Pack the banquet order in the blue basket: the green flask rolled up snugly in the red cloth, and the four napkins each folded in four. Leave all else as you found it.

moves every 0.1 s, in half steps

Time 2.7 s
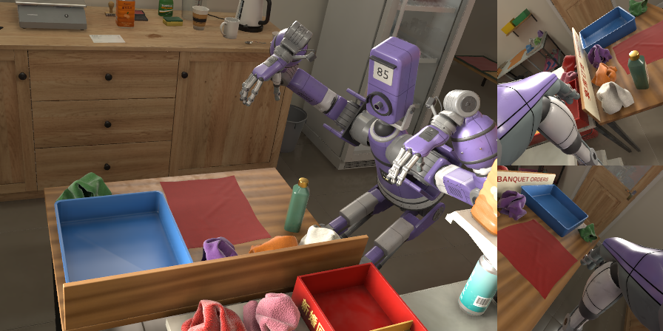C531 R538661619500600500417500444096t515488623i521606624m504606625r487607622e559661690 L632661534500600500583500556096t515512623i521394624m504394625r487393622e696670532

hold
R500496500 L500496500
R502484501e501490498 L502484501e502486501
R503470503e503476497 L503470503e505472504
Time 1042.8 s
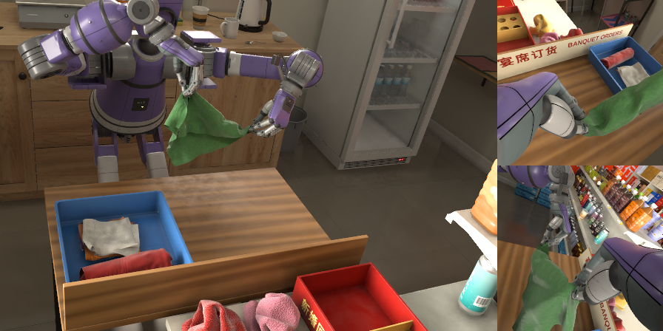C531 R483631552509600499599491487000t514540625i521551626m504550627r487547621e392625555 L531663572440577521487465593000t514460625i520449626m504454625r488453621e564646654

R501518498504530501500 L522470508490504475500
R503520500504530501500e490490505 L520470507490504475500
R503520500506528502500 L518470507490502475500
R504520498506528502500 L519468506490502475500
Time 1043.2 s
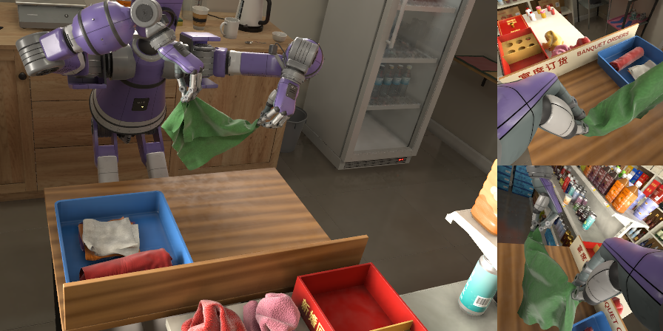C531 R484636552508600501593493464000t514540625i521551626m504550627r487547621e391624556 L536657573456589515483476596000t514460625i520449626m504454625r488453621e564643655

R506522500504530501500 L516468506490502475500
R506522500504530501500 L515470505490504478500
R507522501504530501500 L513468506488504477500
R507520501504528501500 L515468505491502477500
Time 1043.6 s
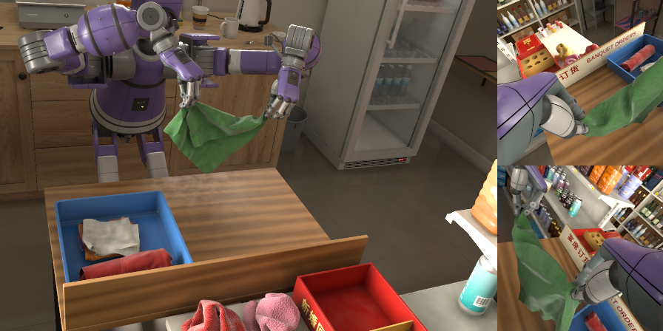C531 R485640551507600503583496445000t514540625i521551626m504550627r487547621e392623557 L540650574472595509482486597000t514460625i520449626m504454625r488453621e564641656

R509522502504530501500 L513468503490502475500
R510522501504530501500 L510470504490502475500
R513522503504530501500e519486506 L510468504490502475500
R513522503504526501500e519486506 L510468504490502478500
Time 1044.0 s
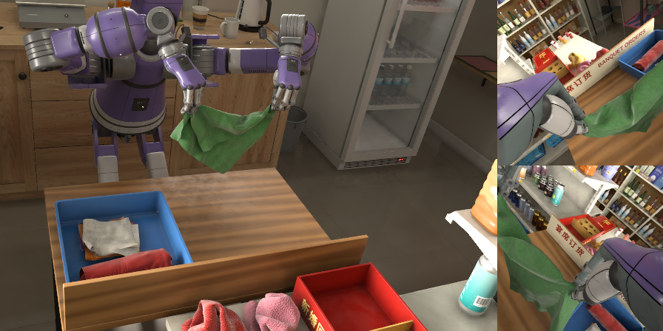C531 R487645552507600505570498429000t514540625i521551626m504550627r487547621e395621557 L543644575489599502482496598000t514460625i520449626m504454625r488453621e563638656

R509514502503518503500 L504480501493502486500
hold
R500500500500500500500 L500500500
hold
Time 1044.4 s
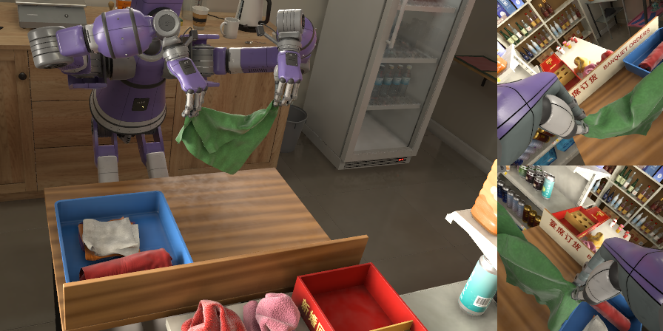C531 R488646552506600505564500423000t514540625i521551626m504550627r487547621e397620558 L544641575495600499482500598000t514460625i520449626m504454625r488453621e563637656

hold
hold
hold
hold
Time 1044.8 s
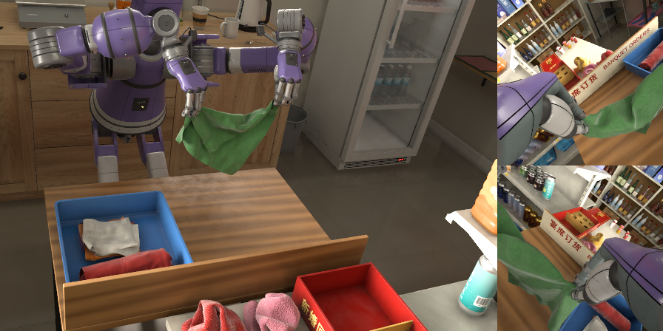C531 R488646552507600505565500424000t514540625i521551626m504550627r487547621e396620558 L544641575495600499482500598000t514460625i520449626m504454625r488453621e563637656

hold
hold
hold
hold
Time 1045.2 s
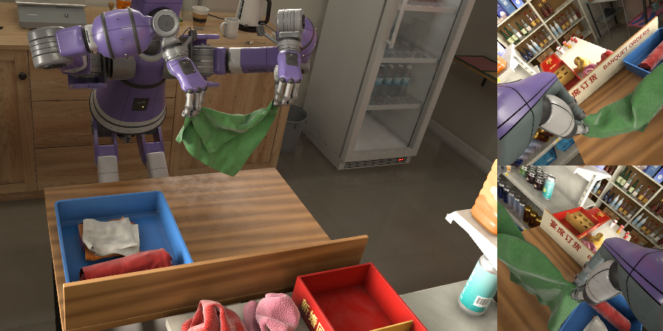C531 R488646552507600505565500424000t514540625i521551626m504550627r487547621e396620558 L544641575495600499482500598000t514460625i520449626m504454625r488453621e563637656

hold
hold
hold
hold
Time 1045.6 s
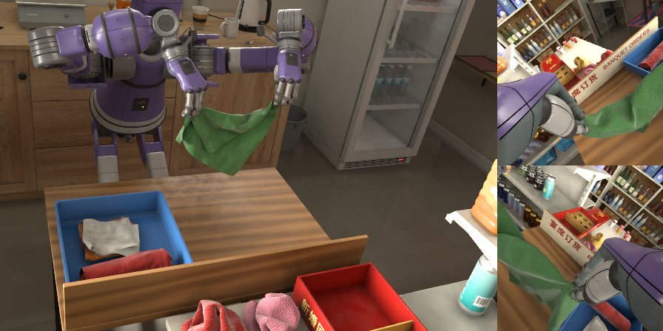C531 R488646552507600505565500424000t514540625i521551626m504550627r487547621e396620558 L544641575495600499482500598000t514460625i520449626m504454625r488453621e563637656

hold
hold
hold
R501514496507502492500 L498490496501504496500
R502530491512504484500 L495480493499508492500
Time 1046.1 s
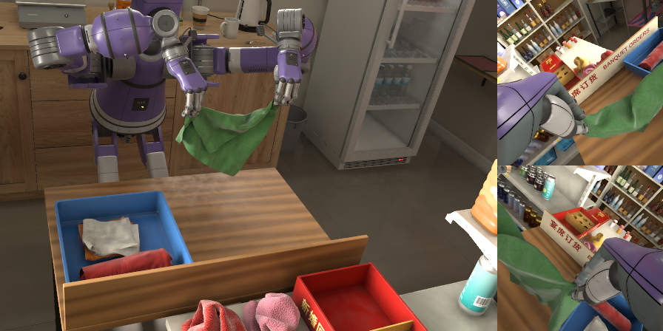C531 R488647552508599507564500423000t514540625i521551626m504550627r487547621e396621557 L544641575496600499483500599000t514460625i520449626m504454625r488453621e563637656

R502538486514506478500 L492474491501510490500
R503536487514506478500 L492476491499510492500
R505536488514506478500 L492478491499510492500e494482489
R506536490516506479500 L491478492499510489500
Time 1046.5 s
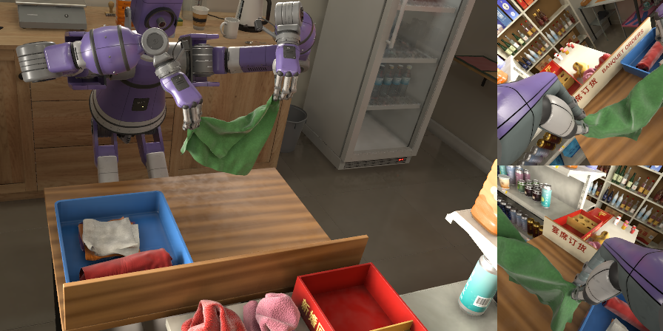C531 R490655550524596516561498421000t514540625i521551626m504550627r487547621e390630554 L543636573502600499490501600000t514460625i520449626m504454625r488453621e562633652

R508536491516506479500 L488478490501510490500
R508536491513506479500 L486478488499510492500
R512536492513504479500 L486478488499512492500
R514534493514504478500 L485480487498510490500
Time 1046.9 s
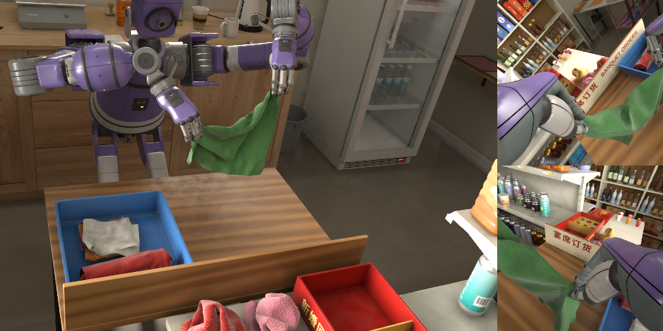C531 R492662548538589524557497418000t514540625i521551626m504550627r487547621e386639552 L541631571509600498498502600000t514460625i520449626m504454625r488453621e560630649

R515532495514506478500e484536497 L482482487501510490500
R515532492513506479500 L482482487501510490500
R517532493514506481500 L481482486501510490500
R518532494516506479500 L481484486499510492500
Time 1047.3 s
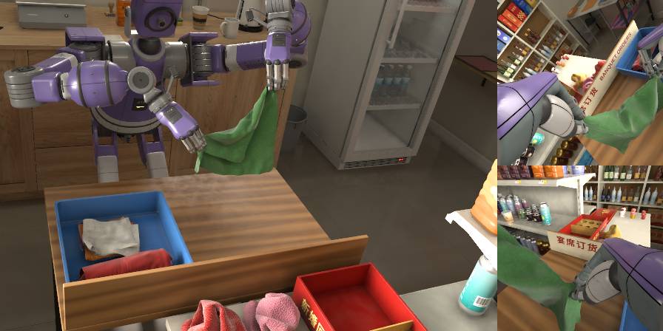C531 R496668547552580531554497416000t514540625i521551626m504550627r487547621e383647552 L537627568516599498505501600000t514460625i520449626m504454625r488453621e558627644

R520530496514506478500 L476484485498510490500
R518528497514506478500 L478486486498510490500
R520526499513504479500 L476488485499510492500
R523528498514504478500 L478488483499510492500
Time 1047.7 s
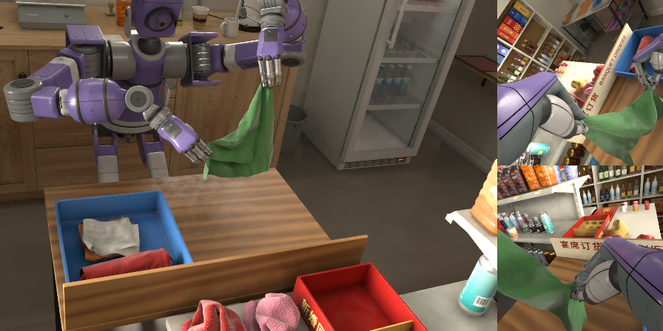C531 R500674547565567536550498414000t514540625i521551626m504550627r487547621e382656552 L533624565522597496513502599000t514460625i520449626m504454625r488453621e555624640

R524524497514506478500 L476490482501510490500
R524524500516506479500 L475492483501510490500
R524522500514506481500 L475492483499510492500
R524522500511506481500e510540504 L475494483499510492500
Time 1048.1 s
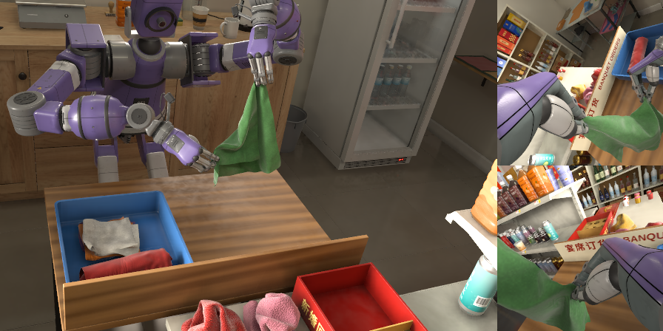C531 R506678547575553540547500412000t514540625i521551626m504550627r487547621e384665552 L528622561528596494520500598000t514460625i520449626m504454625r488453621e552622636

R515512497506504487500e506524502 L484496488
R506506500
R500500500501500498500
R500500503
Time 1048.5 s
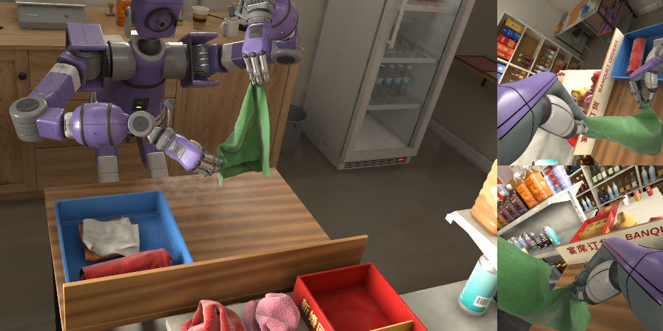C531 R508679547579547540545500411000t514540625i521551626m504550627r487547621e384669553 L526622559530595493522500598000t514460625i520449626m504454625r488453621e551621634

hold
hold
hold
hold
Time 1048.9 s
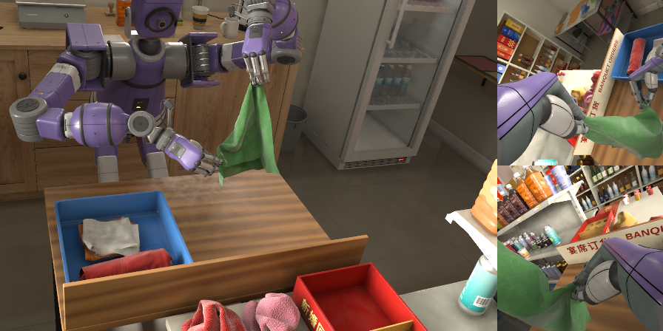C531 R508679547579547540545500411000t514540625i521551626m504550627r487547621e384669553 L526622559530595493522500598000t514460625i520449626m504454625r488453621e551621634

hold
hold
hold
hold
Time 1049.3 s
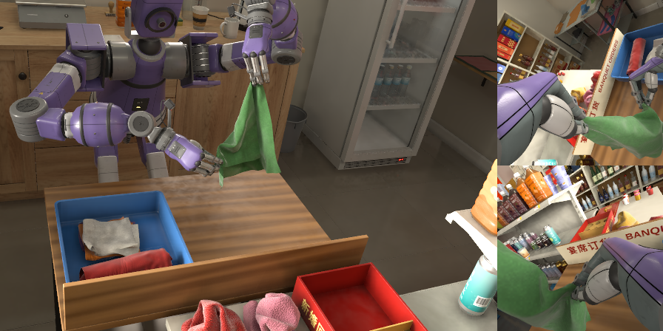C531 R508679547579547540545500411000t514540625i521551626m504550627r487547621e384669553 L526622559530595493522500598000t514460625i520449626m504454625r488453621e551621634

hold
hold
hold
hold
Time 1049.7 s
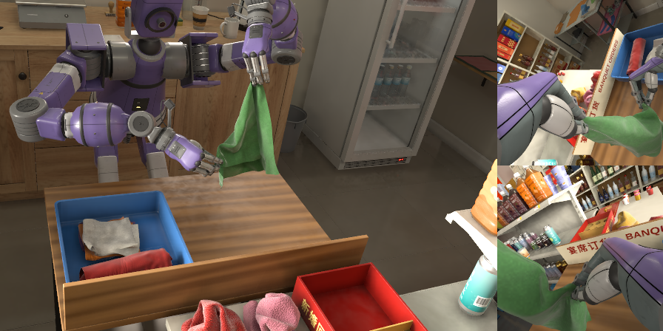C531 R508679547579547540545500411000t514540625i521551626m504550627r487547621e384669553 L526622559530595493522500598000t514460625i520449626m504454625r488453621e551621634

hold
hold
hold
hold
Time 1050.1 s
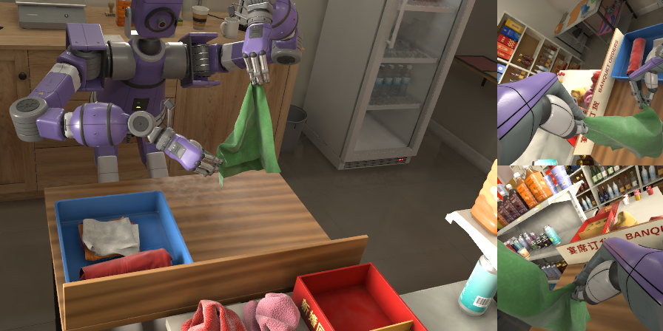C531 R508679547579547540545500411000t514540625i521551626m504550627r487547621e384669553 L526622559530595493522500598000t514460625i520449626m504454625r488453621e551621634

hold
hold
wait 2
Rt502515494i499492497m500497497r500504501
Rt501500498i500508501m500509499r500509500
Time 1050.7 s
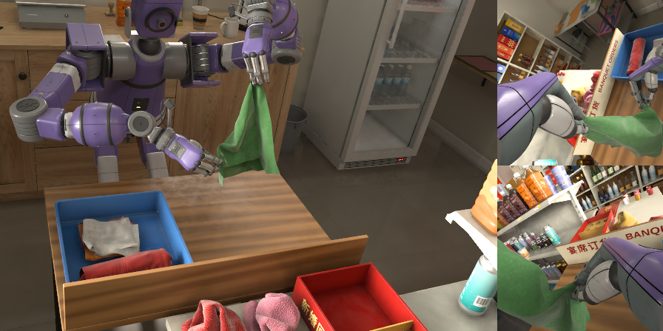C531 R508679547579547540545500411000t514540625i521551626m504550626r487548621e384669553 L526622559530595493522500598000t514460625i520449626m504454625r488453621e551621634

Rt501486499i500518500m500518499r499520501
Rt501481500i500520499m500521500r500520500
Rm500514500
Rm500506500r501507499
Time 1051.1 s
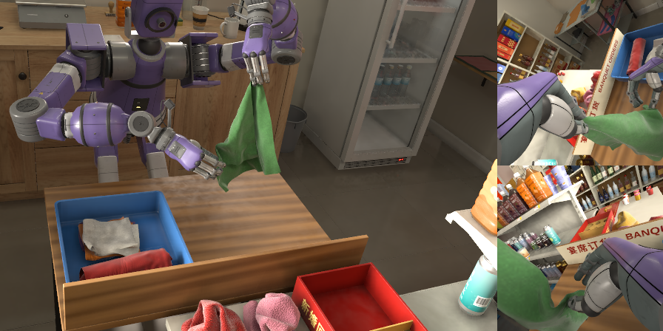C531 R508679547579547540545500411032t515524624i521570625m504571626r487569622e384669553 L526622559530595493522500598000t514460625i520449626m504454625r488453621e551621634

Rt500498500m500501500r500503500
hold
hold
Ri500499500
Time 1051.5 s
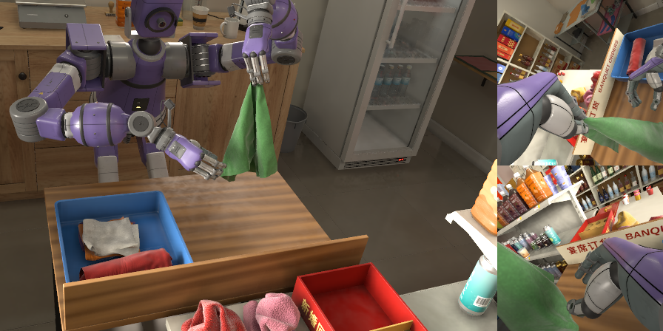C531 R508679547579547540545500411035t515522624i521572625m504572626r487572622e384669553 L526622559530595493522500598000t514460625i520449626m504454625r488453621e551621634

hold
hold
hold
hold
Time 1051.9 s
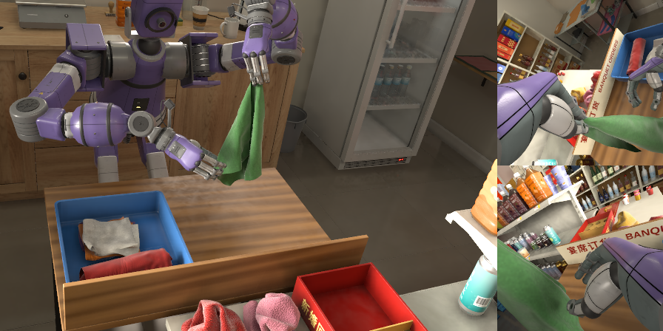C531 R508679547579547540545500411035t515522624i521571625m504572626r487572622e384669553 L526622559530595493522500598000t514460625i520449626m504454625r488453621e551621634

R493498496
R484496491
R478494489
R476492487
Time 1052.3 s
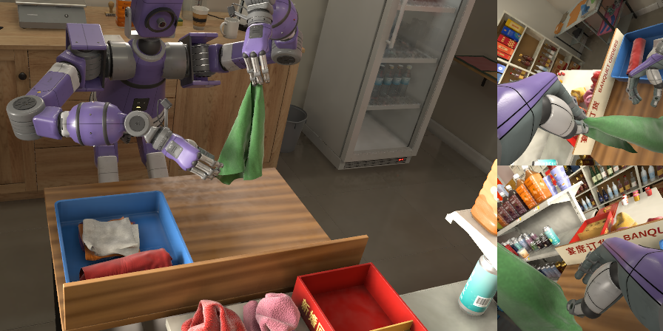C531 R505679546579547540545500411035t515522624i521571625m504572626r487572622e382668553 L526622559530595493522500598000t514460625i520449626m504454625r488453621e551621634

R476492487
R476492487
R475492489500498500500
R475492489501496498500
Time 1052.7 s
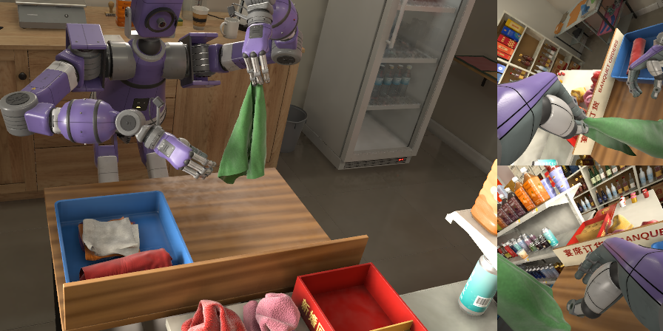C531 R501677543579547540546500411035t515522624i521571625m504572626r487572622e377666554 L526622559530595493522500598000t514460625i520449626m504454625r488453621e551621634

R476494487503494497500
R478492486
R478492486501496498500e480478504
R478492489501496498500
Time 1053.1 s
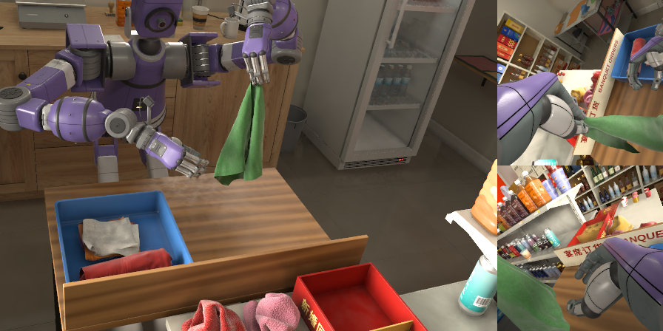C531 R496675541578545543549500413035t515522624i521571625m504572626r487572622e372663555 L526622559530595493522500598000t514460625i520449626m504454625r488453621e551621634

R484492491500496497500
hold
R498500499
hold
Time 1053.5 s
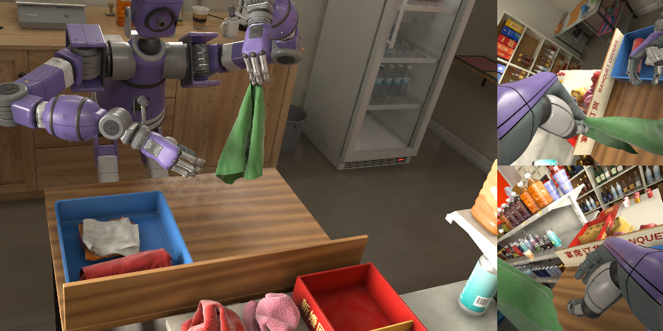C531 R493674540578544545550500413035t515522624i521571625m504572626r487572622e371661555 L526622559530595493522500598000t514460625i520449626m504454625r488453621e551621634

hold
hold
hold
hold
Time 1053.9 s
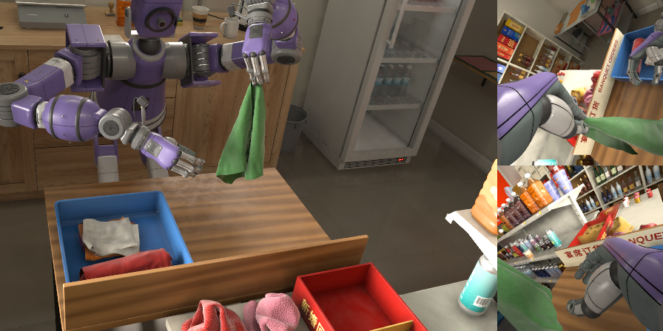C531 R493674540578544545550500413035t515522624i521571625m504572626r487572622e370661555 L526622559530595493522500598000t514460625i520449626m504454625r488453621e551621634

hold
hold
hold
hold
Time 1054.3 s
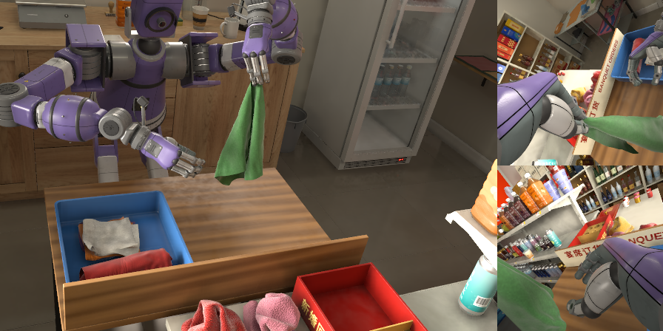C531 R493674540578544545550500413035t515522624i521571625m504572626r487572622e370661555 L526622559530595493522500598000t514460625i520449626m504454625r488453621e551621634

hold
hold
hold
hold
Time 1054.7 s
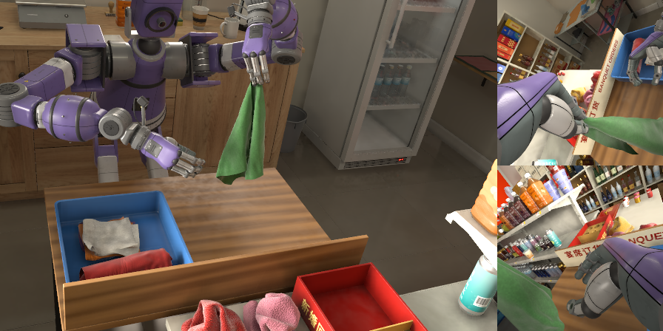C531 R493674540578544545550500413035t515522624i521571625m504572626r487572622e371661555 L526622559530595493522500598000t514460625i520449626m504454625r488453621e551621634

hold
hold
hold
hold
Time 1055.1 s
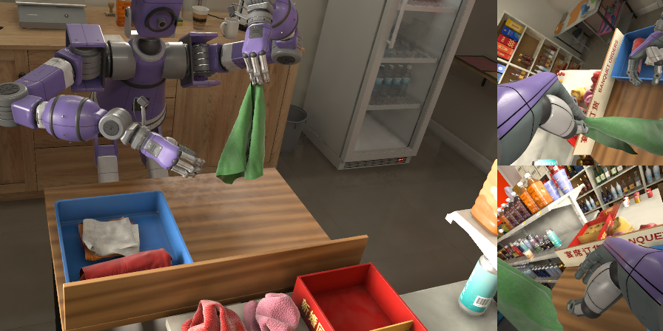C531 R493674540578544545550500413035t515522624i521571625m504572626r487572622e371661555 L526622559530595493522500598000t514460625i520449626m504454625r488453621e551621634

hold
hold
hold
hold
hold
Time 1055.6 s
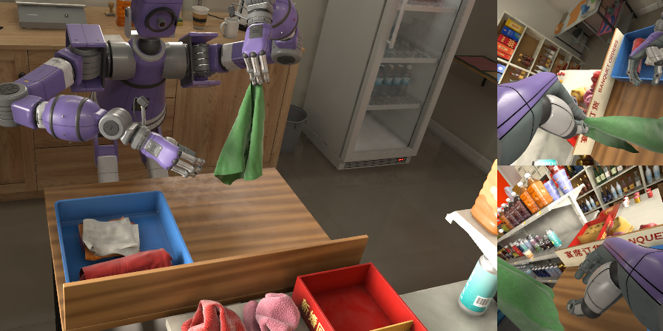C531 R493674540578544545550500413035t515522624i521571625m504572626r487572622e371661555 L526622559530595493522500598000t514460625i520449626m504454625r488453621e551621634

L500500500495504488500
L501502498493508475500e502494510
L501502498491508468500
L501502498491508468500
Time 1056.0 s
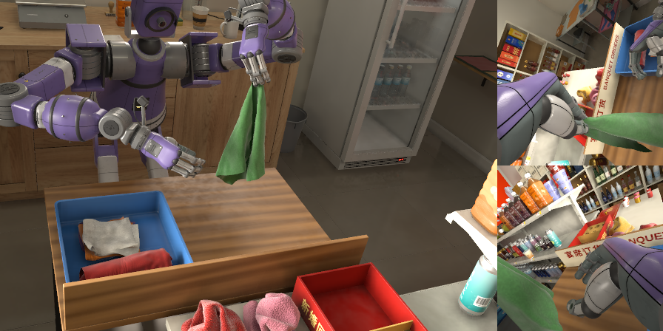C531 R493674540578544545550500413035t515522624i521571625m504572626r487572622e370661555 L526622559543590488526501597000t514459625i520449626m504454625r488453621e551620635

R500500500 L503504497489508470500
L503504497489508470500
L503504497489508470500
L501502498489508470500
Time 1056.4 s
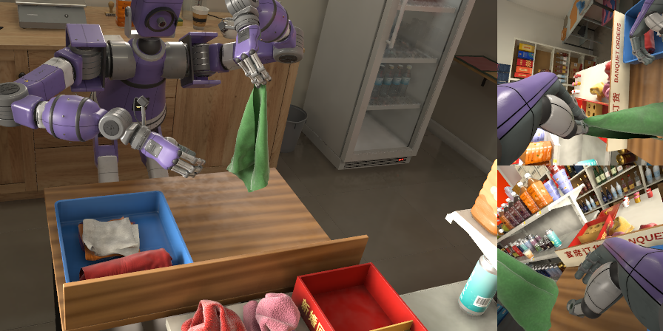C531 R493674540578544545550500413035t515522624i521571625m504572626r487572622e370661555 L528622558560577478532502595000t514459625i520449626m504454625r488453621e552621637

L504504498491508468500
L504504498491508468500
L503504497489508470500
L501504498491506471500
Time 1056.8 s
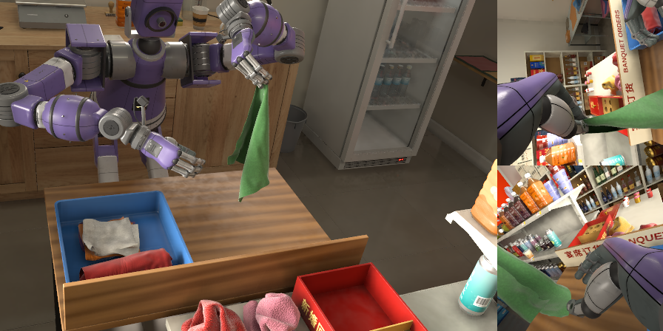C531 R493674540578544545550500413035t515522624i521571625m504572626r487572622e370661555 L529622557574560469538501593000t514459625i520449626m504454625r488453621e554622638

L503504500494504482500
hold
hold
hold
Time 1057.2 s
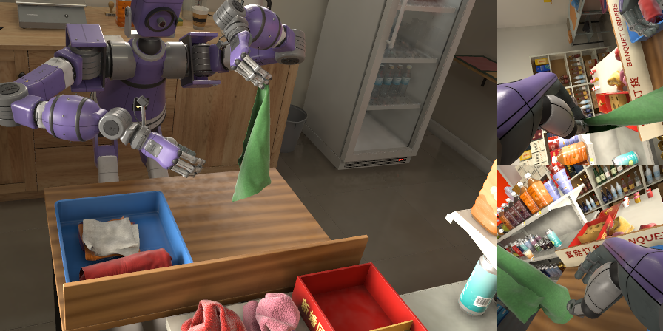C531 R493674540578544545550500413035t515522624i521571625m504572626r487572622e370661555 L529622557578553467539500592000t514459625i520449626m504454625r488453621e554623639

hold
hold
hold
hold
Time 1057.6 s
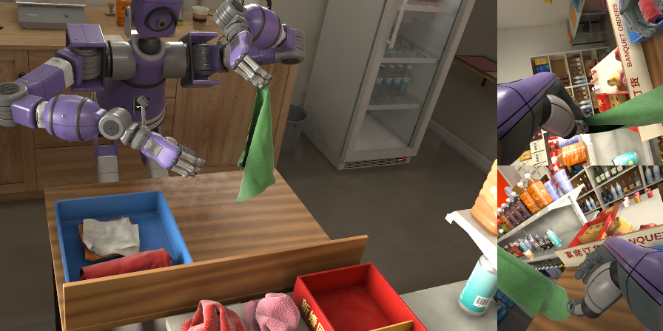C531 R493674540578544545550500413035t515522624i521571625m504572626r487572622e370661555 L529622557578553467539500592000t514459625i520449626m504454625r488453621e554623639

hold
hold
hold
hold
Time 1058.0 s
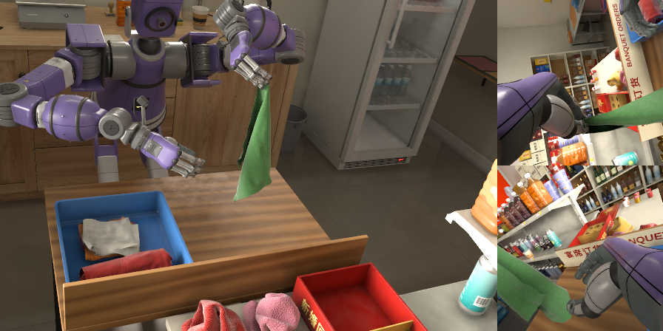C531 R493674540578544545550500413035t515522624i521571625m504572626r487572622e370661555 L529622557578553467539500592000t514459625i520449626m504454625r488453621e554623639

hold
hold
hold
hold
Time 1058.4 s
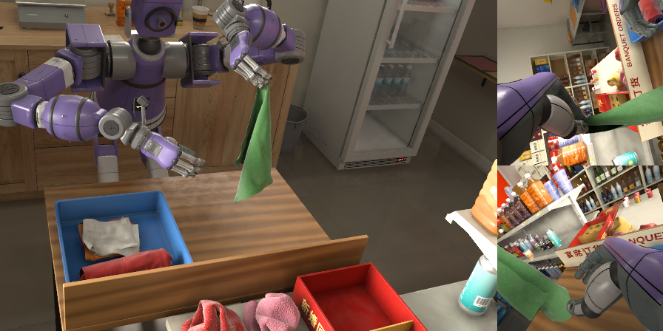C531 R493674540578544545550500413035t515522624i521571625m504572626r487572622e370661555 L529622557578553467539500592000t514459625i520449626m504454625r488453621e554623639

hold
hold
hold
hold
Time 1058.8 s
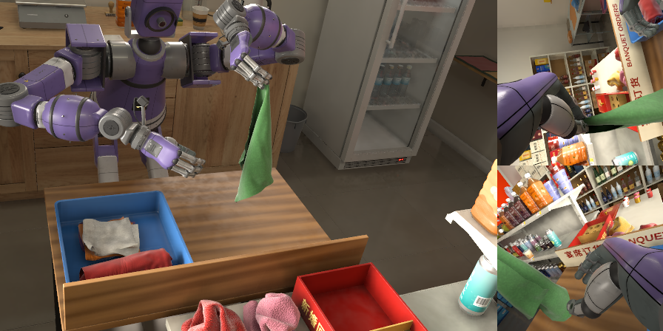C531 R493674540578544545550500413035t515522624i521571625m504572626r487572622e370661555 L529622557578553467539500592000t514459625i520449626m504454625r488453621e554623639

hold
hold
hold
hold
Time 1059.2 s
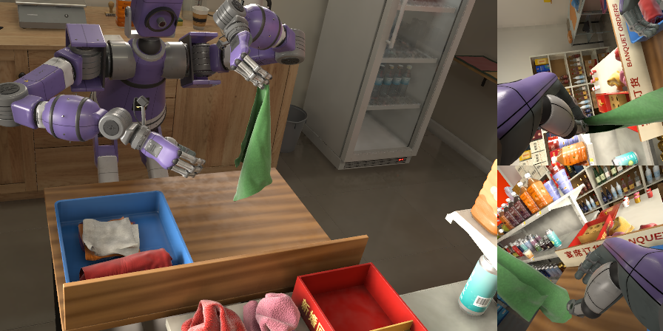C531 R493674540578544545550500413035t515522624i521571625m504572626r487572622e370661555 L529622557578553467539500592000t514459625i520449626m504454625r488453621e554623639

hold
hold
hold
hold
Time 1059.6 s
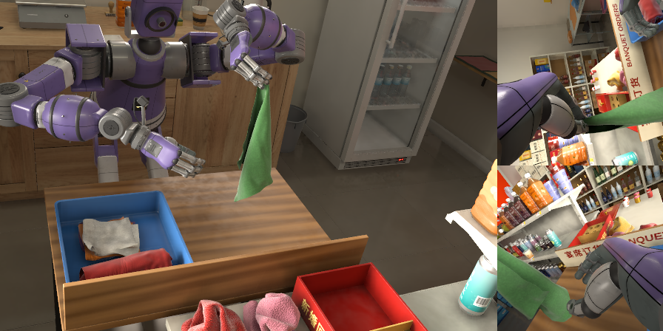C531 R493674540578544545550500413035t515522624i521571625m504572626r487572622e370661555 L529622557578553467539500592000t514459625i520449626m504454625r488453621e554623639

hold
hold
hold
L501498498497510497500
L503498497494520492500
